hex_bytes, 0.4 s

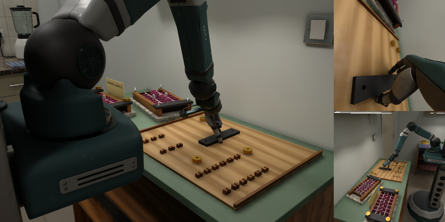R 178 412 927, 37 93 -5, 13 0 99, 43, tips 15 7 124, 15 87 125, 6 44 74. Base. Camera 1254, 0 33 94, 100 1 0

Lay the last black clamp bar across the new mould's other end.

7F980280588996A9A08C2800800800800800800800800800800800800
